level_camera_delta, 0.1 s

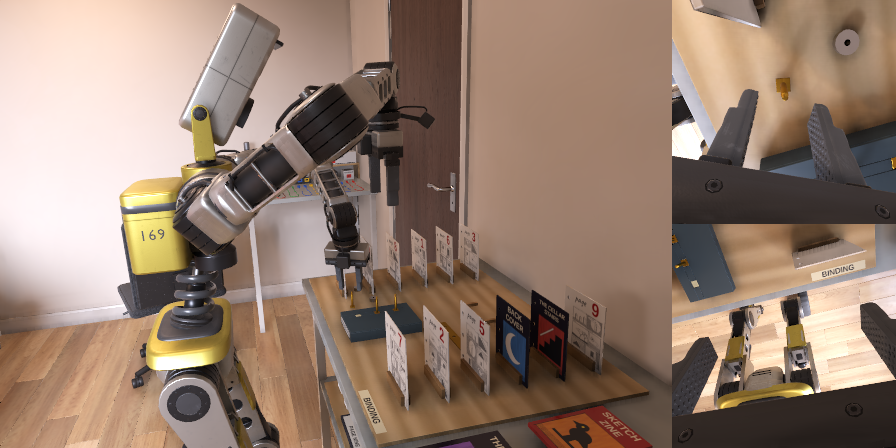R 80 205 925, 0 100 0, 18 0 -98, 110. L 11 526 1238, 5 98 16, 95 0 -31, 40. Base. Camera 604, -1 27 96, 100 5 0

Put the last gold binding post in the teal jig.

R500500500 L501505501500500500480
